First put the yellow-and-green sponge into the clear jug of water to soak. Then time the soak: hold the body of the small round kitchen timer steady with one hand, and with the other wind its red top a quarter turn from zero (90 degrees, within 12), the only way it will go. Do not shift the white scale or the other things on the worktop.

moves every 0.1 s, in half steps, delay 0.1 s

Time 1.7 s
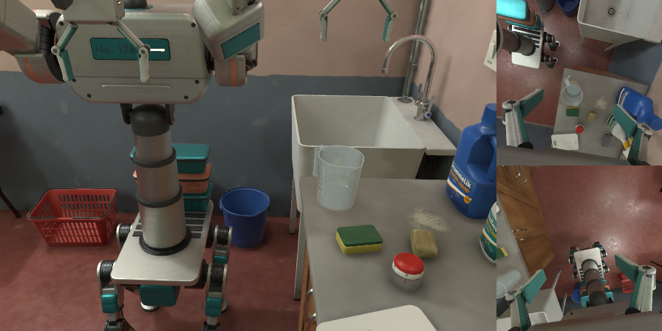C532 R429569448500600500400500506144e350522471 L569563506500600500600500494144e498517466

hold
L500498490498490496500
L499494476496476489500
L502488453494458475500
L505486430491444460500
L509486412494442444500e446648413
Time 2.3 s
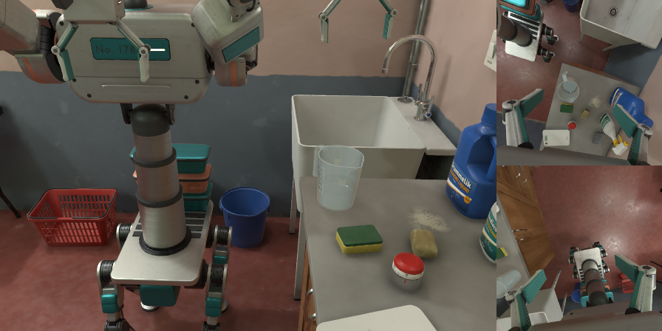C532 R429569448500600500400500506144e350522471 L569562502508600499599493508144e496521463

L513490400497450431500e440690411
L515498394502462424494e433716423
L517508396508474422500e443738444
L517516398514486424500
L513516420515494440500e490718487
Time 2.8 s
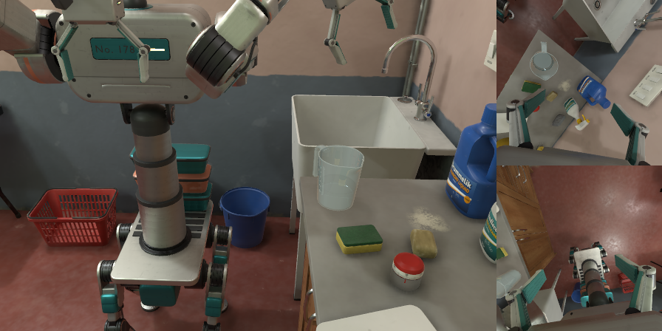C532 R429569448500600500400500506144e350521471 L572561483552585507578449536138e485556447

Le518650497
L503506480e531582499
L503512480508504486491e536582506
L499500502500500500500e500502500
Le490484500
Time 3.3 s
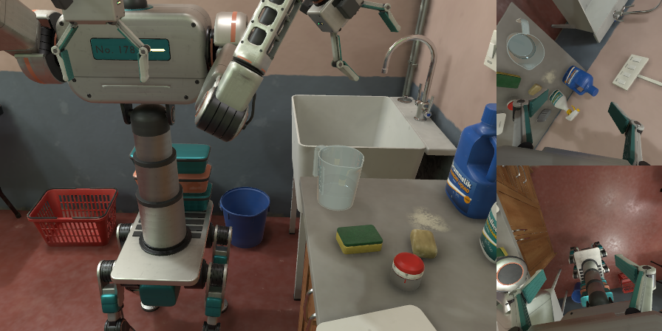C532 R429569448500600500400500506144e350522471 L573563474570570513564430532129e487587445

hold
hold
hold
L505502497500500500465
L527506488
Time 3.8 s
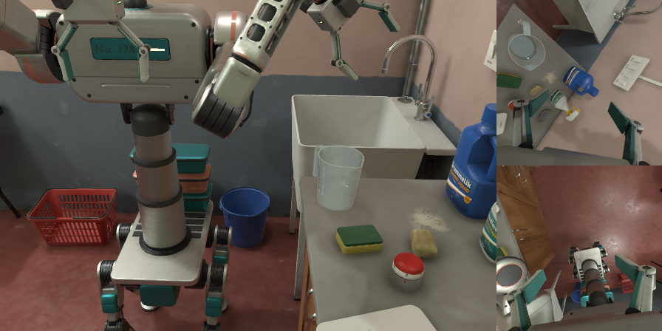C532 R429569448500600500400500506144e350522471 L573562475569572512565432534129e485585445

L549514480500498497464
L569522471496496479500
L574528465495492458500
L559530458497492436500e580710564
L539534452499494425500e562736598
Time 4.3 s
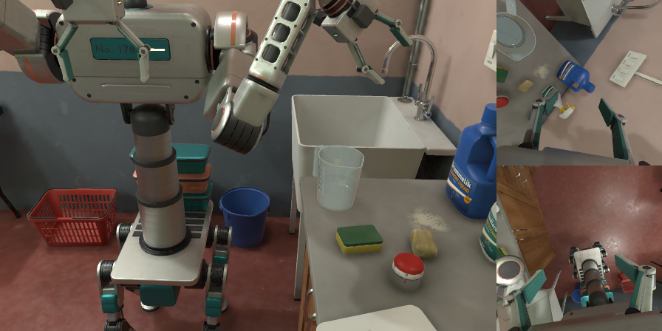C532 R429569448500600500400500506144e350522471 L583566471576563513555425537092e495595446

L518550430506514428500e543732629
L502574404516536441503
R500500500 L489596389530560465503
L478608387544574487500
L469614398554580503500
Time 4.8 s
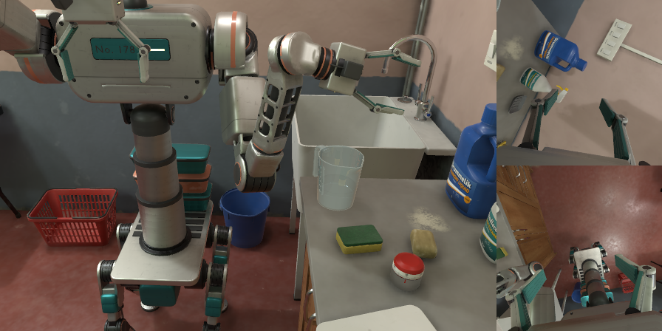C532 R429569448500600500400500506144e350522471 L586578455596527501526406523095e506638470

L460616409562582509500
L456622421568578508500
L454628430573574505500
L449636442580564500500
L446640449585554493500
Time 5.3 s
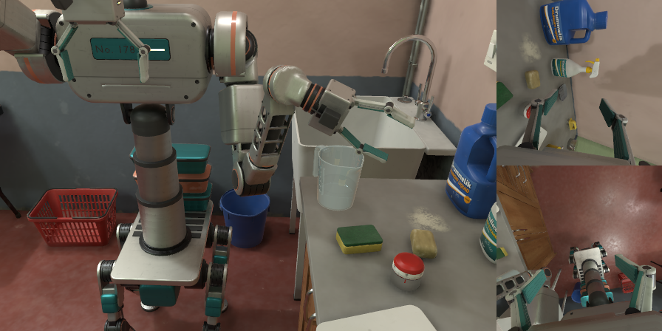C532 R429569448500600500400500506144e350522471 L578602438586538467526410466095e504653487

L444642461592540487500
L446640472596526479500e460532560
L447634483598510473500e450522547
L448626492596500469500
L453610498592490468500
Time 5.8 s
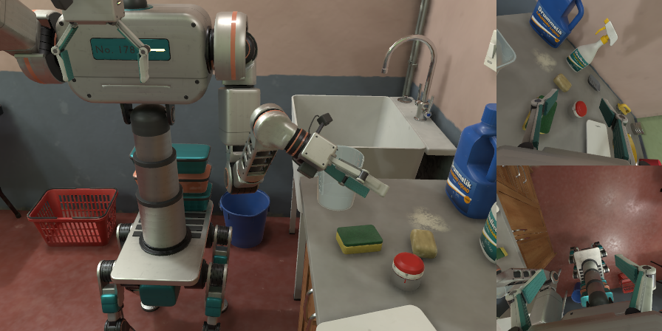C532 R429569448500600500400500506144e350522471 L567629431585547476506447415095e497660500

L455596502583486469500
L463576504571484472500
L471560505557484477500
L480538502538488484500
hold
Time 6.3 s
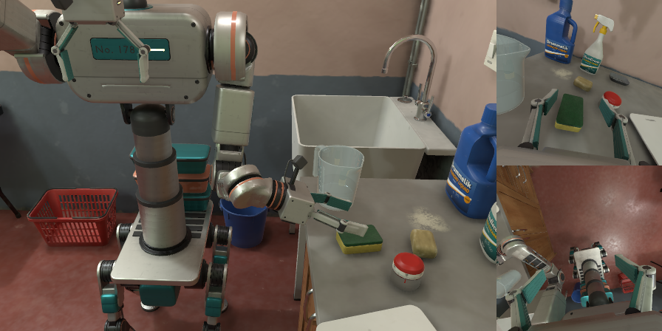C532 R429569448500600500400500506144e350522471 L560646432594534506509494401095e486661503

hold
hold
L499500502500500500500
L500500500
L500502500500500500497
L502522501501500496500
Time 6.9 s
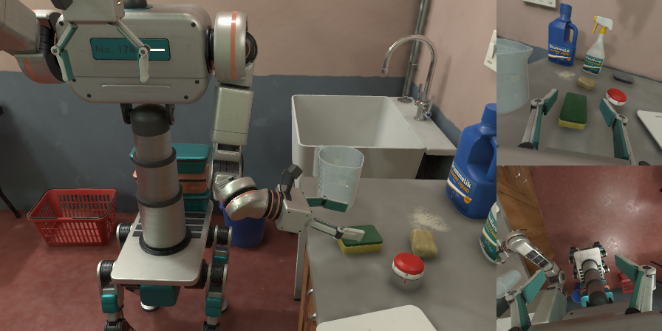C532 R429569448500600500400500506144e350522471 L559647432595531510511500401095e484660502

L500552503503498490495
L500578503503498484500
L500588503502498481500
L503572502501500486500
hold
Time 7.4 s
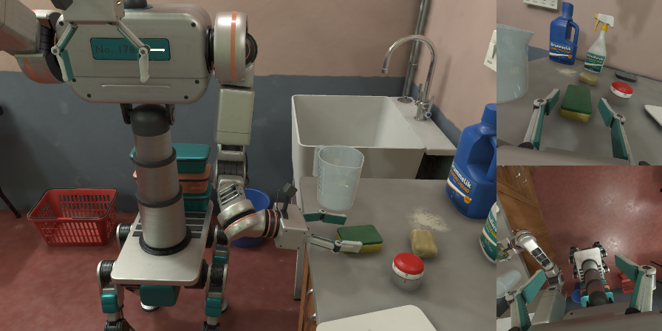C532 R429569448500600500400500506144e350522471 L559659432597523512512500401088e488662506

hold
L500506500
hold
hold
L500500500500500500460
L500500500500500500460
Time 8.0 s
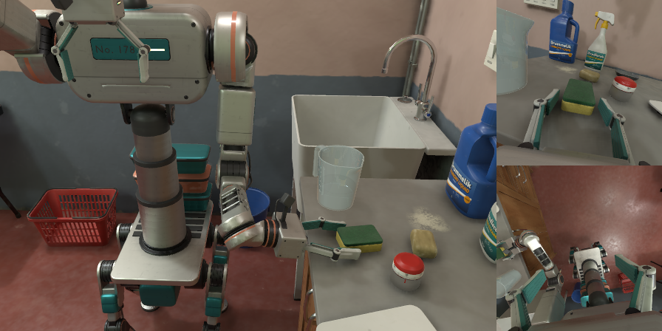C532 R429569448500600500400500506144e350522471 L559663432597521511512500401088e490663508

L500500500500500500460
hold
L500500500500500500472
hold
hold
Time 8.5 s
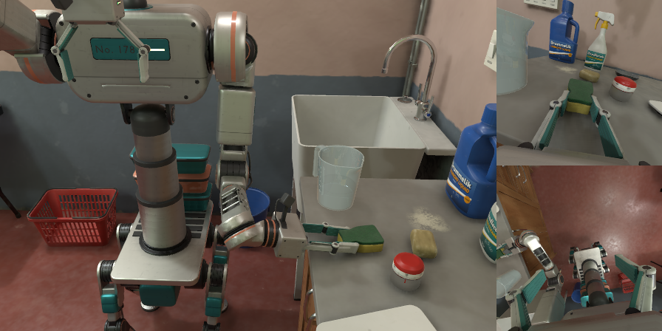C532 R429569448500600500400500506144e350522471 L559662432597521511512500401045e490663508

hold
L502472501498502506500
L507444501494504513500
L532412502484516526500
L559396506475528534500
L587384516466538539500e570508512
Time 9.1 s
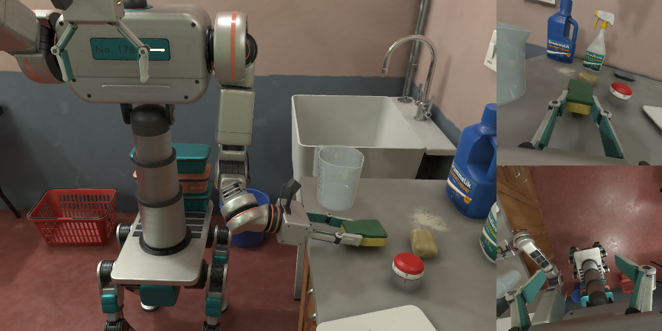C532 R429569448500600500400500506144e350522471 L561654432595530506508497400050e489662507

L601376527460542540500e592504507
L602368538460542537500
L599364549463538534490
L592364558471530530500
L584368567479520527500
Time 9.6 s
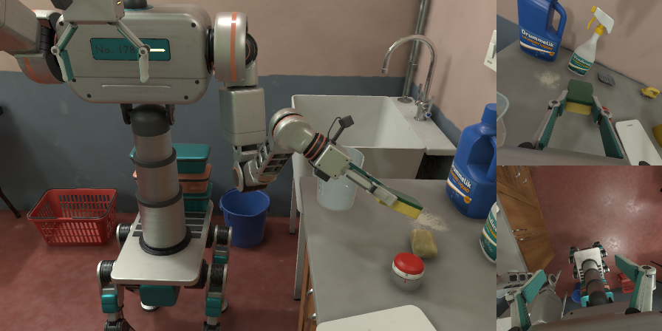C532 R429569448500600500400500506144e350522471 L581630439581552473486471405050e504662506

L573380572487510526500e575424378
L564392574494504523500e560404361
L554406574500496523500e540382348
L545416572505492522500e510356334
L533428570510486526500e484326328
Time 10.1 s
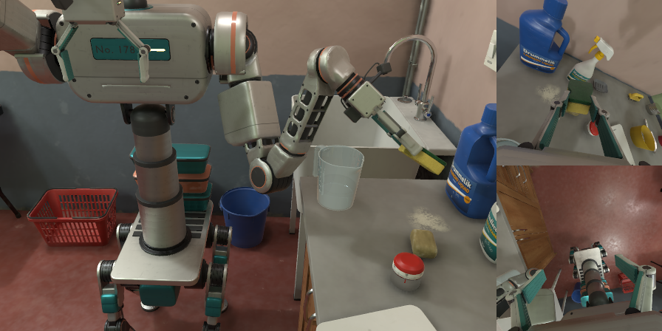C532 R429569448500600500400500506144e350522471 L595608453570562464487462408043e517648483

L522440569516482531500e471304338
L511448570522478536496e472296365
L492462571528474548509e478288393
L465476572534470563500e478282418
L432494569533470580500
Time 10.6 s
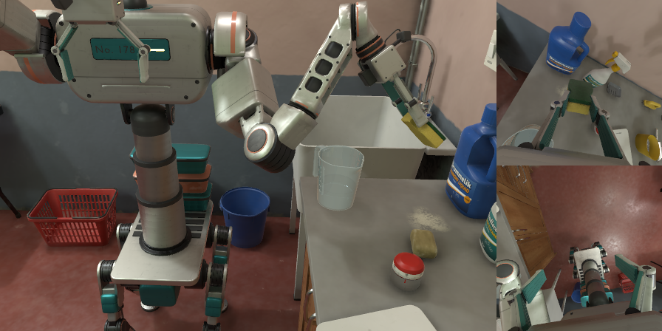C532 R429569448500600500400500506144e350522471 L599597467556580480507471405044e513612453

L400510561529474592500
L376522549518482596500
L365528541506492595500
L371526533497500584500
L389522527492504571500
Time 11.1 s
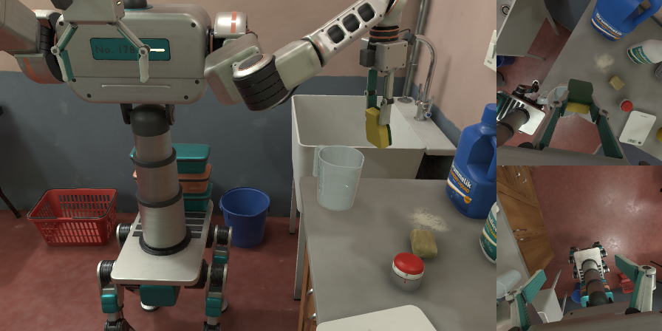C532 R429569448500600500400500506144e350522471 L579601477502600496530495405044e508570445

L418514519493506551500
L450506511
L476502504
hold
hold
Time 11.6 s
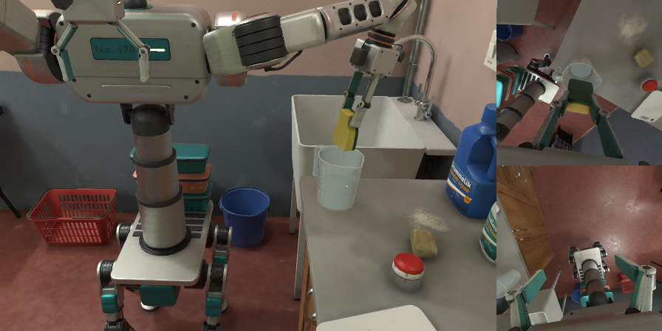C532 R429569448500600500400500506144e350522471 L566603480474596492528500404044e507550449

hold
hold
L500524500
L497550500e509550489
L494580501e508578483
L496594499e504590483
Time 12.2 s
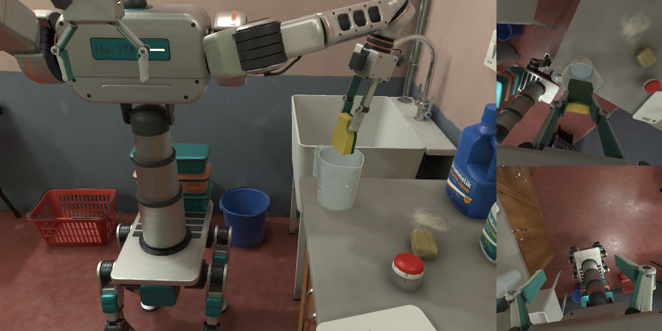C532 R429569448500600500400500506144e350522471 L566607480474596492528500404044e507552448

L494598498500500500500e500594484
L494596501e499582489
L494592501e498570493
L494588501
L496580499
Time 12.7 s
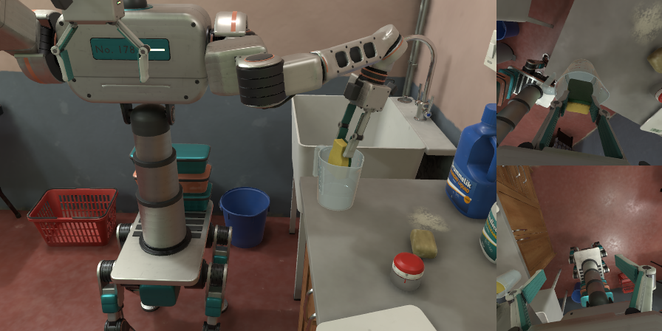C532 R429569448500600500400500506144e350522471 L564626480473596492528500404044e508569445

L496570499
L496548499
L498526499
hold
L500502500
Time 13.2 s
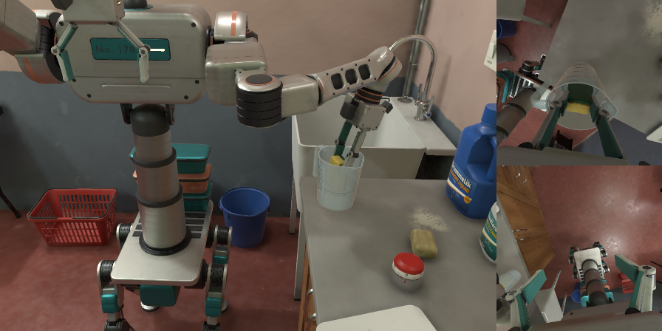C532 R429569448500600500400500506144e350522471 L564637480474596492528500404044e507579445

hold
hold
L500500500500500500522
hold
hold
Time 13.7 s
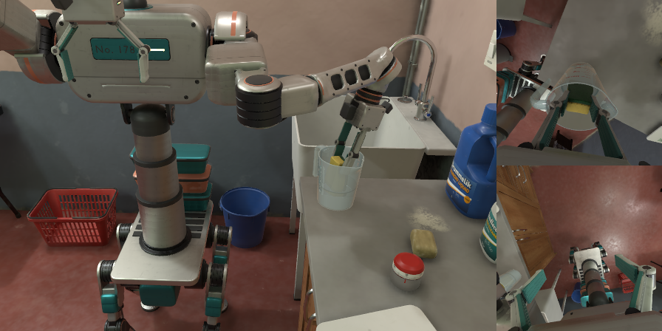C532 R429569448500600500400500506144e350522471 L564637480474596492528500404044e507580445

hold
hold
hold
hold
hold
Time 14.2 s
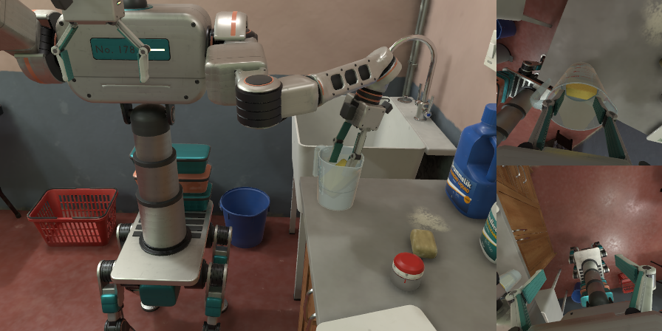C532 R429569448500600500400500506144e350522471 L564637480474596492528500404067e507580445

L504470501
L509438502
L520402498501502498500
L535388492505504491500
L568408463516510474500
L603438432526518454500e481572495
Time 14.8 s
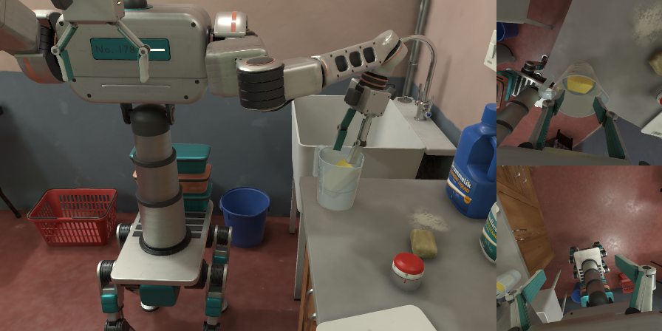C532 R429569448500600500400500506144e350522471 L566625480475597493528500404067e508569445

L630474402533524439500
L639498384534528432503
L635518373528532427500
L624534364519532425509
L602550351509536425500
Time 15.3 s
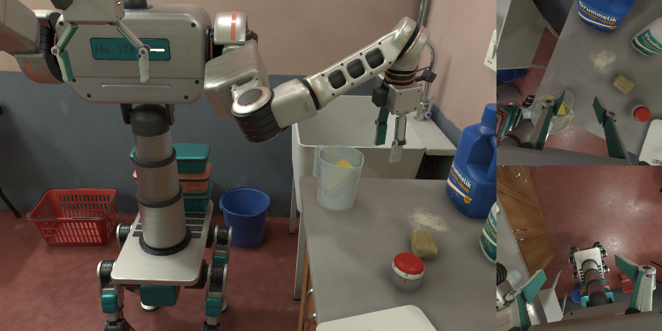C532 R429569448500600500400500506144e350522471 L590617463512598513516511402069e507591446

L575562339499538428507
L534568330488540432500
L494570329480542438507
L453570332475544442500
L424570342474544446503
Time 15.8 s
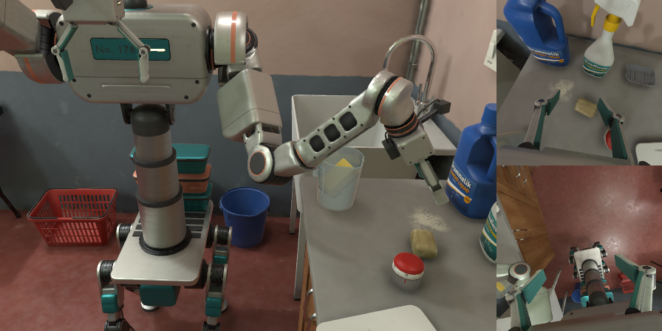C532 R429569448500600500400500506144e350522471 L604627432559580506499509400089e517632466

L404574364476540447500
L395576391480534451500e484586610
L402572424485526458500
L419564453489520466500
L446546477
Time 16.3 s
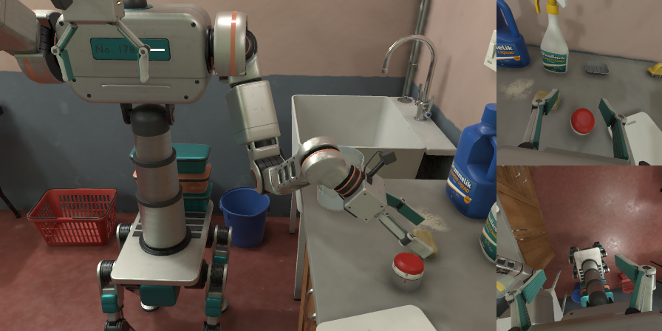C532 R429569448500600500400500506144e350522471 L587639407582554481477501403092e517651488

hold
L488510496
hold
hold
L500502500500500500500
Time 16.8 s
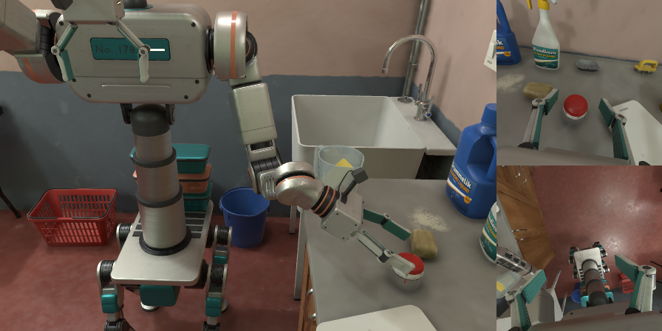C532 R429569448500600500400500506144e350522471 L581645404585546475472500404092e515655494

hold
hold
L504520501498500496497
L508540499498500493494
L513564500499500489500
L514574498497500488494
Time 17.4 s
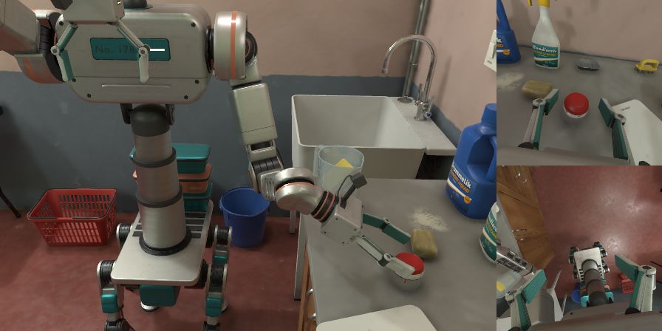C532 R429569448500600500400500506144e350522471 L581649404586544474472500404087e515656496

L512576497497500488500
L511566499496500489500
L507548498496502492500
L506530499
hold
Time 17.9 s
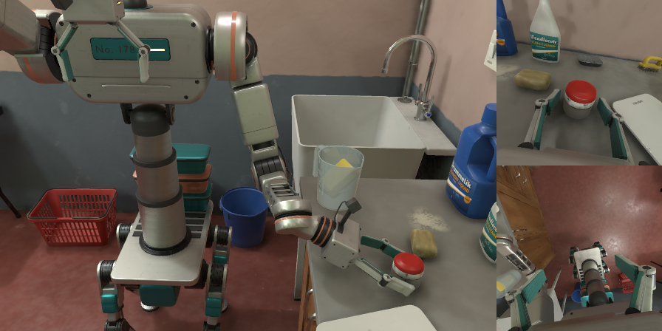C532 R429569448500600500400500506144e350522471 L584661404589536474472500404085e518658502

hold
L498502499500500500500
hold
hold
L500500500
L500500500500500500461
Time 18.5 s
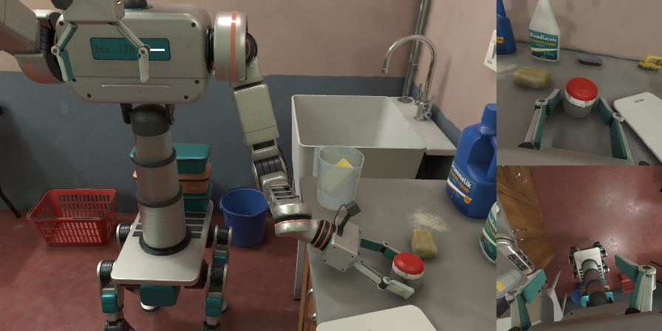C532 R429569448500600500400500506144e350522471 L584663404589536473472500404085e518658503

hold
hold
hold
hold
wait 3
R507512495499500494500 L496474502502500504500
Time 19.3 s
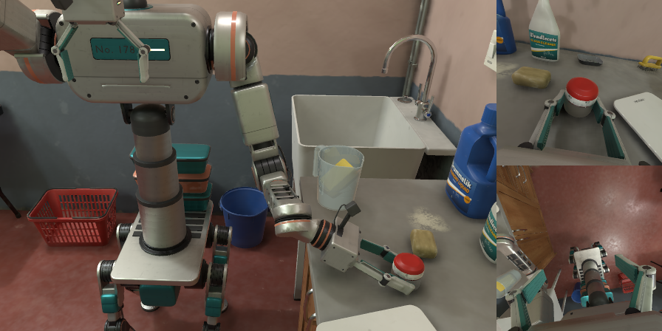C532 R429569448500600500400500506144e350522471 L584663404589536473472500404061e518658503

R515528491498502490500 L485450503503502505500
R522544485497502485500 L454432509506510499500e486506504
R525556482496504479500 L419436515506520489500
R533566478496504473500 L382454523507530475500
R537576476494504469488 L358470527506536467500
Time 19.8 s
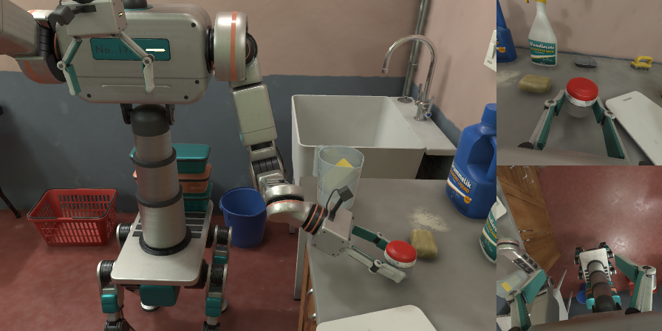C532 R432576446508600498401508508144e347527468 L576654405588536469465503406061e516659503

R542584473493504467500 L341482529507540462500
R545590469492504465478 L335488530506540461500
R548592469492504463500 L333490530504540463500e480520599
R548592469492504463489 L331492531503540461500e483514592
R548592469493504461500 L331494531503538461500e487510584
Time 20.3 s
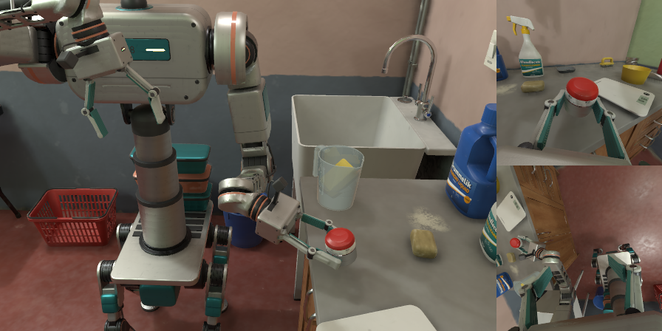C532 R441592440530595493405530509118e340545460 L546650411583517447445518419061e510665522

R548594469492506463488 L330496530504538463500
R547594471492506463500 L330494530504538463500
R547592471493506464491e475626490 L330494530504540463500
R544586471492504465500e478626495 L329494532504540463500
R541580474493504467500e483616502 L330496530504542463500
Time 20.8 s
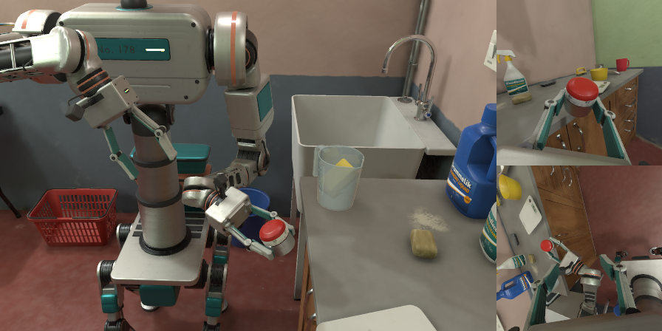C532 R450611434552585487416553510092e334567455 L513649418569499427432536436061e507667537

R537572476493504471500e484606507 L339500528506540464500
R531564481494504475500e487592510 L353498526505538465500
R527552483496502479500e493574509 L377500522504532470500
R521542486495502483500 L404500518504528475500
R513528490 L438500510503518484500
